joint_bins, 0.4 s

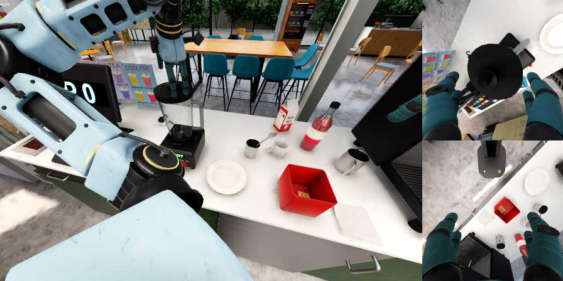R joints 148 0 -114 57 150 -106 -37, 412 12 464, 0 0 -100, 0 100 0, 112, tips 19 -66 131, 19 66 131, -19 66 131, -19 -66 131. L joints 51 135 -23 114 -73 106 -98, 231 535 397, 2 39 -92, -5 -92 -39, 112, tips 19 65 131, 19 -64 132, -19 -65 131, -19 64 132. Torso joints 844. Camera 95 73 568, 37 61 -70, 85 -52 0

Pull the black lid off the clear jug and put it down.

128 128 128 128 128 128 128 255 128 128 128 128 128 128 128 128 128 128 128 128 140 129 106 146 120 115 136 255 128 128 128 128 128 128 128 128 128 128 128 128 128
